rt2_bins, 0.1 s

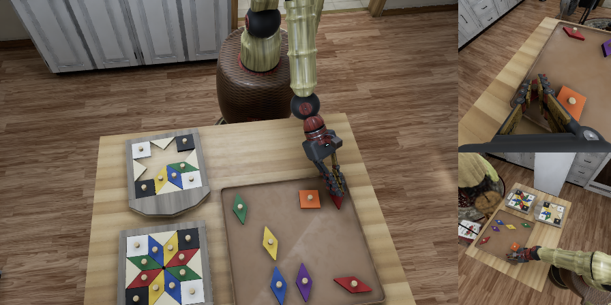R 626 276 44, 53 47 -70, 67 -74 0, 13. Base. Camera 1160 16 1025, -54 -7 -84, -11 99 -1

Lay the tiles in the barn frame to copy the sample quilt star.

0 128 127 133 128 128 128 255 128 128 128
